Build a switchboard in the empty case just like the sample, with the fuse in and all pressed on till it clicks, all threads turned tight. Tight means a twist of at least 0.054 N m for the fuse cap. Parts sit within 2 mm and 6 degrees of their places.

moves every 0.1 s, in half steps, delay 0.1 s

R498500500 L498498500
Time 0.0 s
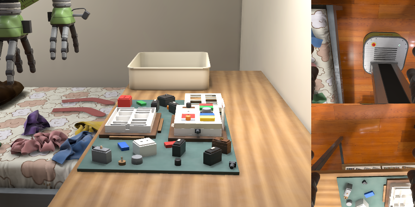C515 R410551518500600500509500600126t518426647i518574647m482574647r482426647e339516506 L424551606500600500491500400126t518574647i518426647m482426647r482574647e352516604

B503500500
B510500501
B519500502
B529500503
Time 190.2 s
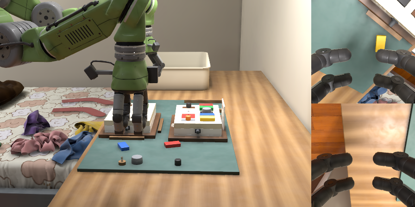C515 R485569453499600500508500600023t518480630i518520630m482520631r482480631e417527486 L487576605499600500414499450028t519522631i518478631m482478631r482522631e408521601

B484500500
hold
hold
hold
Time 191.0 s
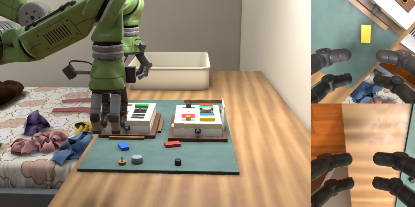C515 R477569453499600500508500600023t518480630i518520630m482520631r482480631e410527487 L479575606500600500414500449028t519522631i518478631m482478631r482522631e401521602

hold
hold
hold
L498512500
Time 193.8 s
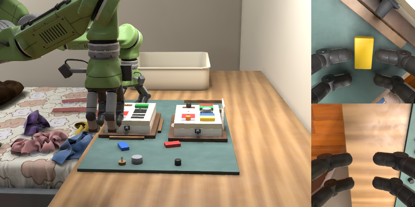C515 R476568453500600500508500600023t518480630i518520630m482520631r482480631e410527487 L478603605500600500414500449028t519522631i518478631m482478631r482522631e401530602

hold
Lt500493500i500506500m500506500r500494500
Li500512500m500511500r500489500
Lm500511500
Lt500502500i500500499m500505500r500495500
Lt500500499i500504498m500501499r500499499
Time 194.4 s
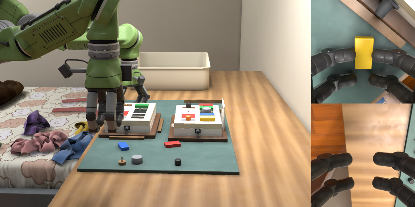C515 R476568453500600500508500600023t518480630i518520630m482520631r482480631e410527487 L478603605500600500414500449017t519517631i518484632m482486631r482514631e401530602

Lt500496497i500508495m500504497r500496497
Lt500493496i500513493m500509494r500491494
Lt500492496i500513493m500510494r500490494
Lt500492497i500512495m500506498r500494498
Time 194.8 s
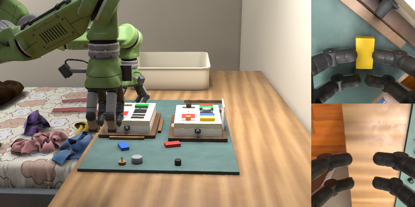C515 R476568453500600500508500600023t518480630i518520630m482520631r482480631e410527487 L478603605500600500414500449017t519518630i518485631m482491628r482509628e401530602

hold
Li500513494m500505498r500495498
Li500514493
L498498500
L498496500
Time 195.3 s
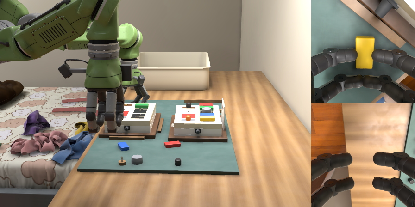C515 R476568453500600500508500600023t518480630i518520630m482520631r482480631e410527487 L478603605500600500414500449016t519517631i518485631m482494628r482506627e401530602

L498488500
L498476500t500491495
L498452498500504500500t500490494m500506497r500494497
L499422494500508500500
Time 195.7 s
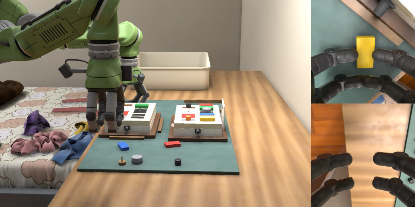C515 R476568453500600500508500600023t518480630i518520630m482520631r482480631e410527487 L477600605500600500414500449016t519518632i518486631m482494628r482506627e401530602

L504416479500524500500
L509434455500548500500
L513462436500566500500
L516482430500574500500
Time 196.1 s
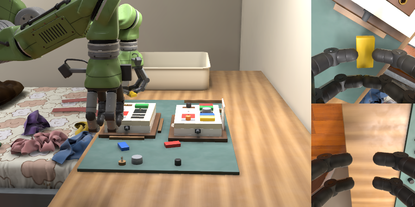C515 R475568453500600500508500600023t518480630i518520630m482520631r482480631e410527487 L478586600500600500406500465016t519518631i518486631m482494628r482506628e401525601

Re502498500 L514496430500576502500e526510485
L514500430498574502500
L512500432498574500500
L512498432498574500500
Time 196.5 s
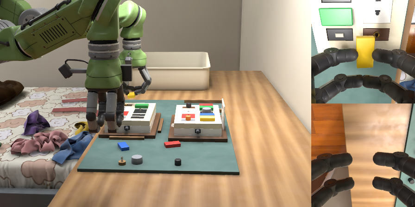C515 R476568453500600500508500600023t518480630i518520630m482520631r482480631e410527487 L482584586500600501402500518016t519518631i518486631m482494628r482506628e406526597

L510498432500574500500
L512498430500574500500
L514498430498574500500
L514498432498574500500
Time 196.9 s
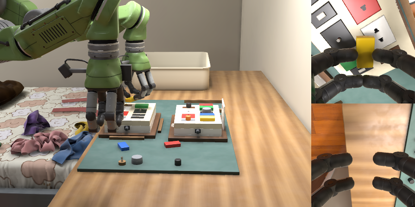C515 R476568453500600500508500600023t518480630i518520630m482520631r482480631e410527487 L485584571500600501426499567016t519518631i518486631m482494628r482506628e411526593

L512500432498574498500
L512500432498574498500
L513498434498572500500
L511498438500566500500
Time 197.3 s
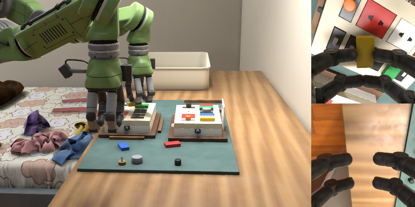C515 R476568453500600500508500600023t518480630i518520630m482520631r482480631e410527487 L488584556500600501471499596016t519518631i518486631m482494628r482506628e417526586

L507506455500550498500
L503518475498530498500
L501520492498512500500
hold
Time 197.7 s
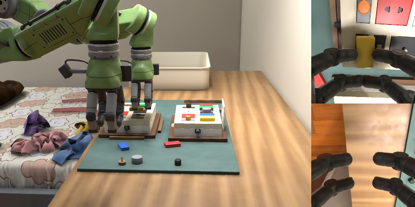C515 R476568453500600500508500600023t518480630i518520630m482520631r482480631e410527487 L490586546500600501507499600016t519518631i518486631m482494628r482506628e422525581

hold
hold
hold
L496502500500502498500
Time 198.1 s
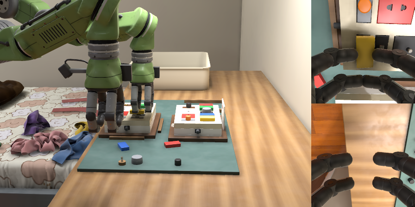C515 R476568453500600500508500600023t518480630i518520630m482520631r482480631e410527487 L491587546500600500508500600016t519518631i518486631m482494628r482506628e422526581

L496504498
L496504498
L498504500500502500500
L500506502
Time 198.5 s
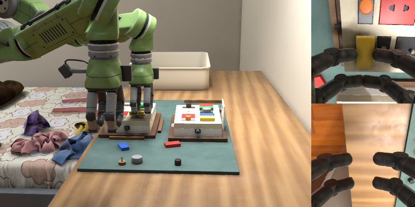C515 R476568453500600500508500600023t518480630i518520630m482520631r482480631e410527487 L490588545500600500510499600016t519518631i518486631m482494628r482506628e421526581

L500506502
L500506502t500489493i501513494m500506496
L498504502
hold
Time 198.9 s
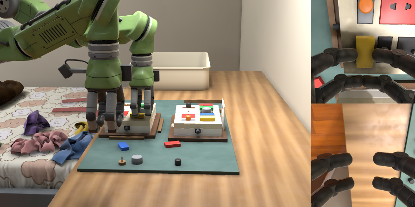C515 R476568453500600500508500600023t518480630i518520630m482520631r482480631e410527487 L491589545500600501510499599016t519517631i518485632m482494628r482506628e422527581

hold
L496506502t499489493i501517491m500508495r500492495
L496512502i501517490m500509494
L498518502i501517490r500491494
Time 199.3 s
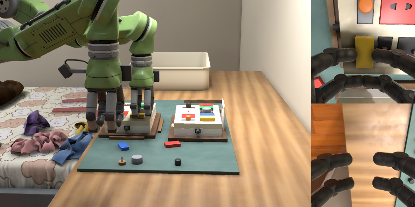C515 R476568453500600500508500600023t518480630i518520630m482520631r482480631e410527487 L491590545500600501510499599016t519517630i518485632m482494628r482506628e422527581

L498522502
hold
L496516502t500489495i500518490
L496510502
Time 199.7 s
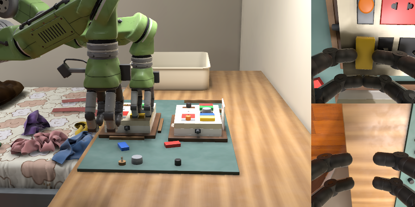C515 R475568453500600500508500600023t518480630i518520630m482520631r482480631e410527487 L491590545500600500510500599016t518517629i518485630m482494628r482506628e422527581

L496502502
L496496502
L496490502
L496490502498500498500
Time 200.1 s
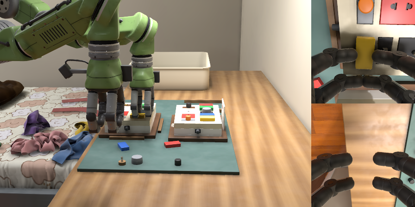C515 R476569453500600500508500600023t518480630i518520630m482520631r482480631e410527487 L491590545500600501510499599016t518517630i518485631m482494628r482506628e422527581

hold
hold
hold
hold
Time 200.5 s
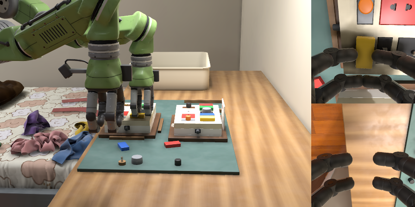C515 R476568453500600500508500600023t518480630i518520630m482520631r482480631e410527487 L490590545501600500510500599016t518517631i518486632m482494628r482506628e421527581

Lt501492495i500513493m500506496r500494496
Lt500498499i500504498m500502499r500498499
Lt500501500i500499500m500499500r500501500
Lt500502500i500498500
Lt500503500i500497500m500498500r500502500
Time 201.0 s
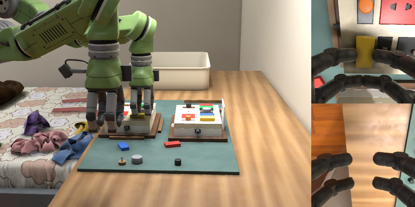C515 R476568453500600500508500600023t518480630i518520630m482520631r482480631e410527487 L490589545501600500510500599016t518517631i518486632m482493628r482507628e421527581

Lt500504500i500495500m500492501r500508501
Lt500504500i500494499m500488502r500512502
Lt500501500i500496499m500489502
Lr500507501
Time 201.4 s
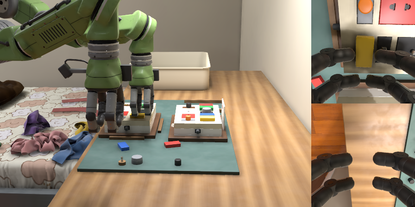C515 R476568453500600500508500600023t518480630i518520630m482520631r482480631e410527487 L490589545501600500510500599025t518522631i518481632m482487629r482513629e421527581

Lr500503501
Lr500502501
hold
hold
L498502500
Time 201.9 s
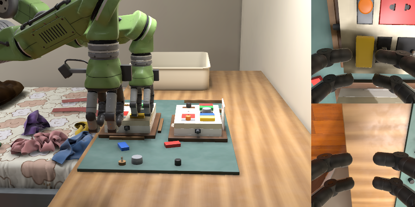C515 R476568453500600500508500600023t518480630i518520630m482520631r482480631e410527487 L490589545500600500510500599026t518521631i518479631m482480630r482520631e421527581

hold
L498502502
hold
hold
R496500504t500502501m500499500r500501500 L498496500
